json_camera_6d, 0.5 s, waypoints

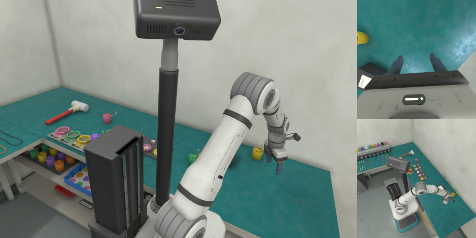R 432 213 1013, 14 85 50, 15 48 -86, 72. Base. Camera 807, 7 -87 -48
{"arm": {"position": [0.432, 0.213, 1.013], "rotation": [0.979, -0.195, 0.065, 0.154, 0.482, -0.863], "gripper": 0.072}, "base": [0.000, 0.000, 0.000]}

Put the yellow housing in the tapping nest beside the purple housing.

{"arm": {"position": [0.439, 0.142, 1.207], "rotation": [0.899, -0.400, 0.179, 0.370, 0.475, -0.798], "gripper": 0.072}, "base": [0.000, 0.000, 0.000]}
